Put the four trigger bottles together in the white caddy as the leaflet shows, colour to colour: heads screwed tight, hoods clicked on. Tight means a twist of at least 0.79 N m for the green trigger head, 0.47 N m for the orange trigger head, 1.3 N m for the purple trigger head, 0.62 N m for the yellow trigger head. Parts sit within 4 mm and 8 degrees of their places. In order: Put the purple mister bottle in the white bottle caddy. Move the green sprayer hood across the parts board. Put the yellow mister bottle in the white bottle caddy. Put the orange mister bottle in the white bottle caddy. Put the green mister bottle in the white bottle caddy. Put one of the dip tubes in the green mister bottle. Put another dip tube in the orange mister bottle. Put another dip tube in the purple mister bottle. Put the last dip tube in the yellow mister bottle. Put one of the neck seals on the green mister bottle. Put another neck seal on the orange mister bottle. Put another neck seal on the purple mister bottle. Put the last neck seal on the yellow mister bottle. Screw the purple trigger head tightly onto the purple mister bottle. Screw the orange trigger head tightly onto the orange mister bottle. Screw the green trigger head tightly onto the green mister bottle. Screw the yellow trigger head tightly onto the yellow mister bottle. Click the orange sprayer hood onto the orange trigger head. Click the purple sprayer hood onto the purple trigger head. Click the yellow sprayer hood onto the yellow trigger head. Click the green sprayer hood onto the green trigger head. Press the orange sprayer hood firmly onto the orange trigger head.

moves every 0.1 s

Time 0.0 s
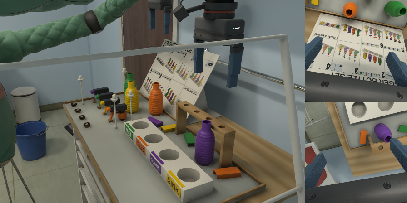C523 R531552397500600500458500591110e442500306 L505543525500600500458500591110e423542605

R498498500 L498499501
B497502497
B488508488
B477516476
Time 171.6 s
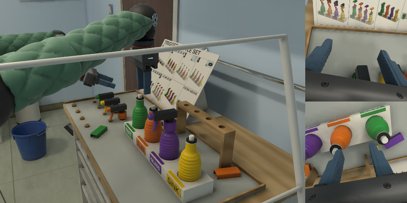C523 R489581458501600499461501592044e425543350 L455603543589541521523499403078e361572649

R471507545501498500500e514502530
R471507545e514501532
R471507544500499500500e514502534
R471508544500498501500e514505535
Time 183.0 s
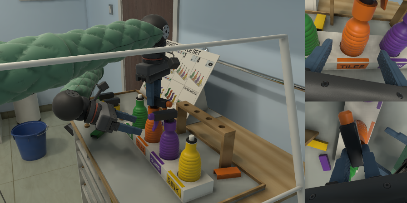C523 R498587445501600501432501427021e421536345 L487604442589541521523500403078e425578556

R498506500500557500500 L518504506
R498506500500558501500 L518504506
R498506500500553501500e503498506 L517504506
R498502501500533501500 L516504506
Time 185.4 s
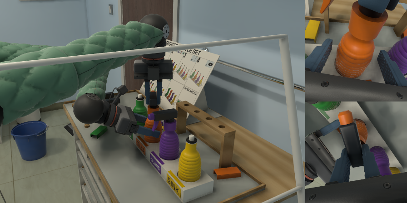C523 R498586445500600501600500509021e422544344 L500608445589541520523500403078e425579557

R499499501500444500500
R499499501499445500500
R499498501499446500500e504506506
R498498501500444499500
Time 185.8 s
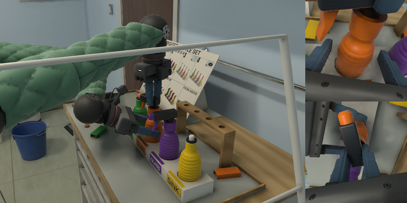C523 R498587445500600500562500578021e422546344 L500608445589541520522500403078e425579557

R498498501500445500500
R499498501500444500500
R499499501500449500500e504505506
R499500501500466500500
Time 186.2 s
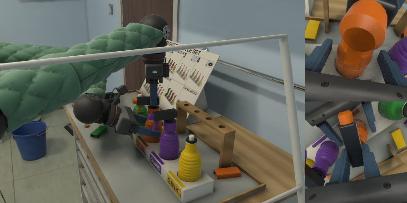C523 R498587445500600501488499599021e423547344 L500608445589541520522500403078e425579557

R499501501500487499500
hold
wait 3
R499501501
L499498502
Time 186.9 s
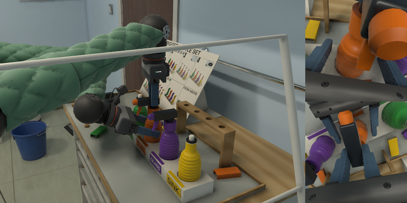C523 R498587445500600500477499597021e423547344 L500608445589541520523500403078e425579557

hold
hold
hold
L498498501500500500460
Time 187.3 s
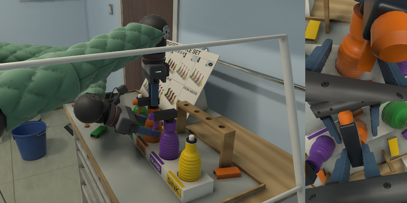C523 R498587445500600500477499597021e423547344 L500608445589541520522500403078e425579557

L498498501500500500460
L499498501500500500460
L499499501500500500460
L499499501500500500490
L499499501500500500490
R499502501 L499499501500500500490
R499504501
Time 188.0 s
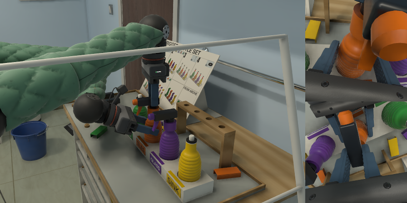C523 R498587445500600500477499597021e423547344 L500608445589541520522500403057e425579558

R499505501500512500500
R499505501500533500500
R499505501500548500500
R499505501500554500500
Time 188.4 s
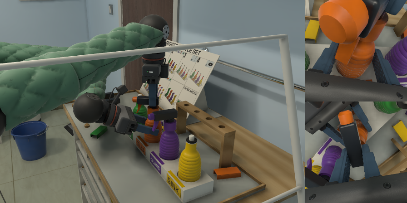C523 R498587445500600500525500597021e423547345 L500608446589541520522499403057e425579558

R499505500500555500500e502501503
R499505501500556500500e501500502
R499505501500555500500e501501502
R499505501500554500500
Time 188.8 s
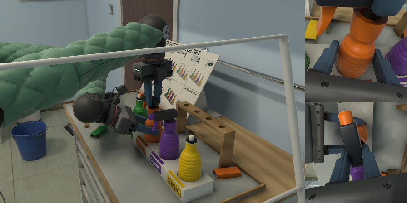C523 R498587445500600500586500551021e422545344 L500608446589541520522500403057e425579558

R499504501500554500500
R499504501500555500500
R499504501500556500500e502500504
R499504501500555500500e502499504
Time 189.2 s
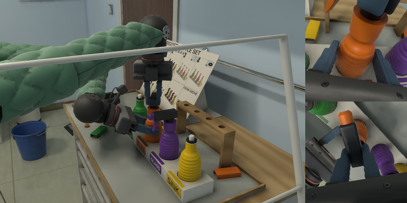C523 R498587445500600501597500476021e422544344 L500608446589541520522500403057e425579558

R499504501500556500500e502499504
R499504501500556500500
R499504501500554500500
R499504501500554500500
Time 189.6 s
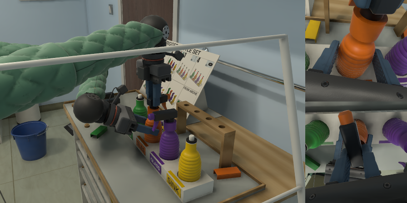C523 R498587445500600500551500414021e422541344 L500608446589541520522500403057e425579558

R499504501500555500500
R499504501500555500500e502499504
R499504501500555500500e502496505
R499503501500554500500
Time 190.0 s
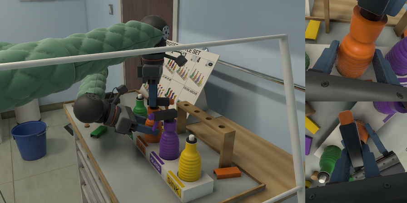C523 R498587445500600500476500403021e421539345 L500608446589541520522500403057e425579558

R499503501500555500500
R499503501500555500500
R499503501500546500500
R499503501500532500500
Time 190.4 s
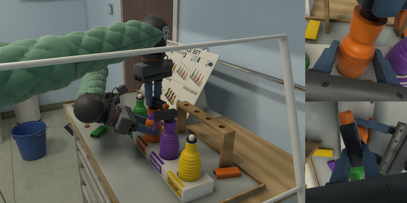C523 R498587445500600500420500441021e421537345 L500608446589541520522500403057e425579558

R499503500500521500500
R499503500500517500500
R499503501500516500500e503501505
R499503501500517500500
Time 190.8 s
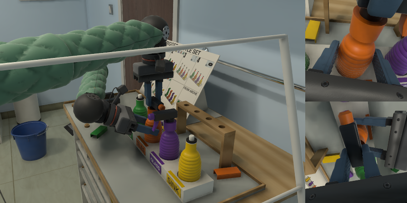C523 R498587445500600500408500460021e421536345 L500608445589541520522500402057e425579558

R499503501500518500500
R499503500500518500500
R499503500500515500500
R499503501500512500500
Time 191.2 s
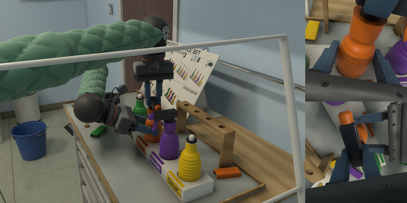C523 R498587445500600500402500478021e420535345 L500608445589541519521500402057e425579558

R499503501500510500500
R499498501500497500500 L499498501500500500500
R498498500500495500500
hold
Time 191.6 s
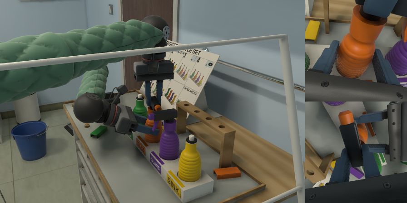C523 R498587445500600501402500478021e420535345 L500608445589540520522500402057e425578558

hold
R498499501
L499499501499501500521
hold
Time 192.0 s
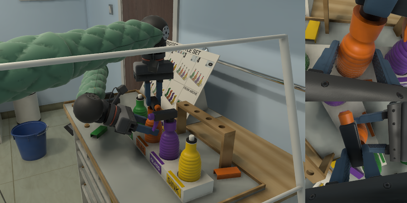C523 R498587445500600500402500478021e420535345 L500608445589540520521500402057e425579558

hold
hold
hold
hold
L492496499
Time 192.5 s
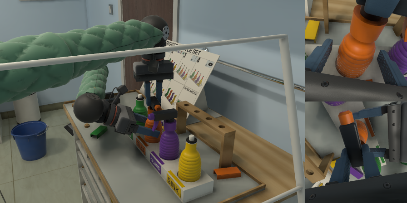C523 R498587445500600500403500477021e420535345 L500608445589541519521500402078e425579558

R499498503499500500500 L481493497
R499498504499488500500 L471489494
R499498503499466500500 L466488493
R499498501500450501500 L462488494
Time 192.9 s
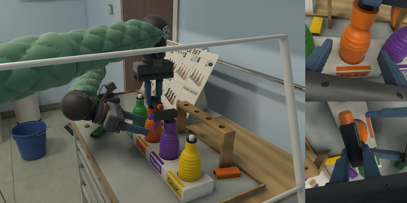C523 R498587446500600499410500457021e421536346 L490605443590541519521499402078e425578558

R499498500500444501500e505510505 L462489499
R499498501500443500500 L464491514
R499498501500444500500 L468495536
R498499502500444500500 L470498553
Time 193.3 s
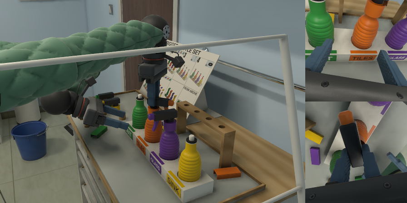C523 R498587445500600499470499405021e422539346 L475602449590540518520499402078e423577565

R499499502500444500500e504509504 L472500561
R499498501500444501500 L472500562
R499498500500444501500 L472499562
R499499500500444500500 L474499562
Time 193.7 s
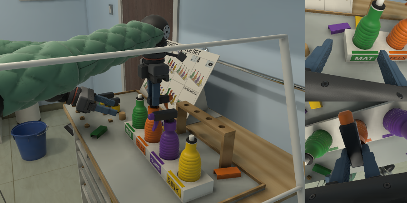C523 R498587446500600499549499413021e422541345 L464602474590540518520499402078e415577590

R498499500500444500500e504507505 L478500564
R498498501500444501500 L482500566
R499498501500444501500 L486500567e454495561
R499498501500444501500 L491500567
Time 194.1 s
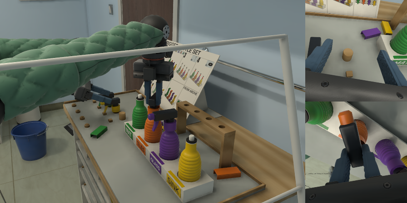C523 R498587446500600499597500477021e422543345 L457602502590541518520499402078e398576616

R499498500500444501500 L495499567
R499499500500443500500 L498500568
R499499500500443500500e505507507 L500499567500499500500
R499498500500444501500 L500499567
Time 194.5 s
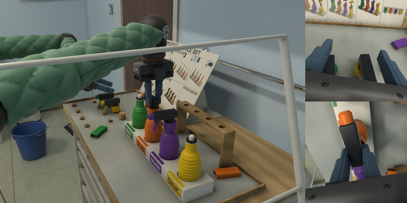C523 R498587446500600499583500555021e423546345 L456602530589541519521499402078e373574640

R499498500500444501500 L498499566e437493539
R499499500500443501500 L496500567e433493537
R499499499500444500500 L493499565e433495531
R499499499501444500500 L490498564e433496526
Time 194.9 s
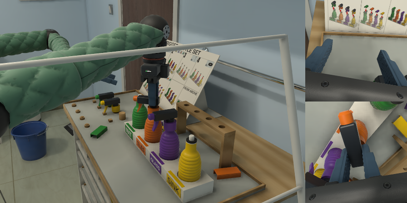C523 R498587446500600499517501599021e423547345 L456603558589541519521499402078e345571657

R499499499501444501500 L487499562e434495522
R499499499500456501500 L487499553
R500499499500477500500 L489499541
R500498499500493500500 L493498524
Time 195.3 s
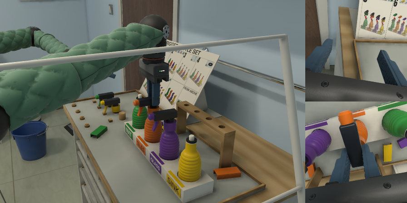C523 R498587446500600499458501591021e423549345 L451603581589541519521499402078e319569665

L497498509
L499498502
hold
hold
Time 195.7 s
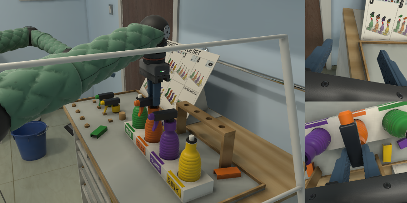C523 R498587446499600499457501590021e424549346 L451603584589541519521499402078e316568665

R498498499
hold
R498498497 L499498497
hold
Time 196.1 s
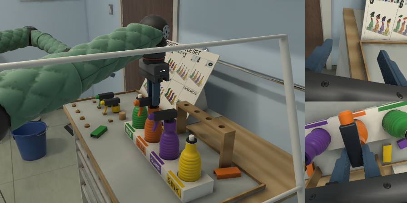C523 R498587446500600499457501590021e423549345 L450603583589541519521499402078e316568665

L499498497
hold
hold
R498499499500500500523
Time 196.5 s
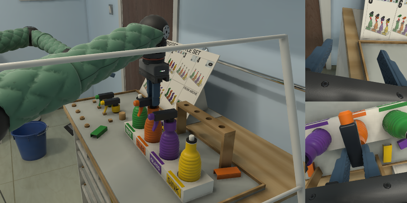C523 R498587446500600499457501590021e423549345 L450603583589541519521499402078e317568665

hold
hold
hold
R500497499
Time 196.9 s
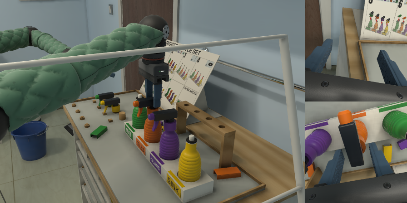C523 R498587446499600499457501590044e423549345 L450603583589541519521499402078e317568665

R499487499
R497476502
R490473514
R482479528e509489521
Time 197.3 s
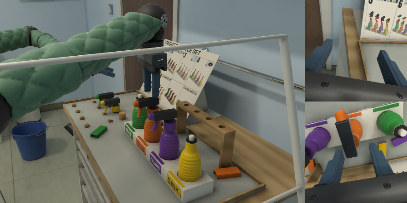C523 R495579450500600499457501590044e424546347 L450603583589541519521499402078e316568665

R475491539e510493523
R473502543500499500500
R472510545
R472512545
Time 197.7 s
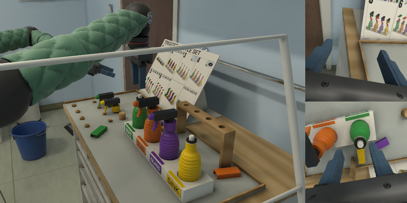C523 R485581469500600499456501590044e428544356 L450603583589541519521499402078e317568665

R471512545501500500500
R470512545
R470513546e513505536
R471513546e512503537
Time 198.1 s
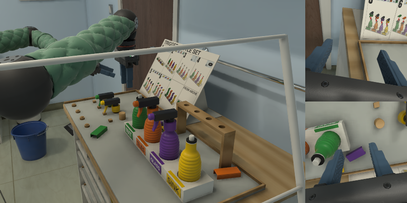C523 R473586489500600499456501590044e433545368 L450603583589541519521499402078e317568665

R471512545
R471512545501499500500
R471512545
R471512545
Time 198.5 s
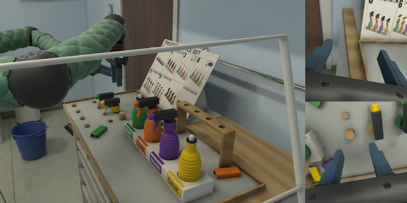C523 R462592509500600500456500590044e437547383 L450603583589541519521499402078e317568665

R471514546
R472514545
R472515544e505508546
R473517542e503507543
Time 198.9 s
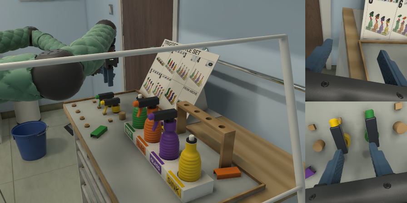C523 R451599528499600499456500590044e440549401 L450603583589541519521499402078e317568665

R481520528501499499500e502510530
R490521513e502517519
R496512503e501512508
R499505499 Le504499499
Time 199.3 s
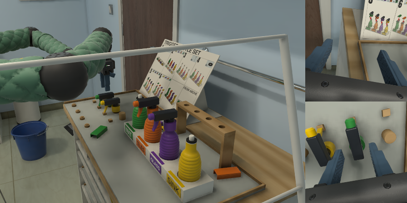C523 R447606534500600500455500589044e441552408 L450603583589541519521499402078e317569665

hold
R499497499
hold
hold
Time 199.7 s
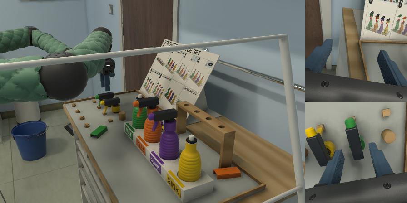C523 R447606534500600500455500589044e441552408 L450603583589541519521499402078e317568665

R500499499
hold
R500498499
hold
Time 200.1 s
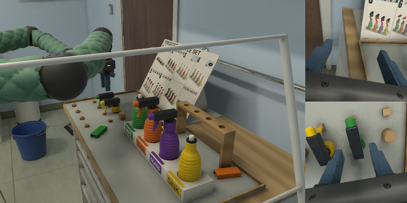C523 R447606534500600500455500589044e441552408 L450603583589541519521499402078e317568665

hold
R499499499
R501502500
R506508501500501500500
R508513502
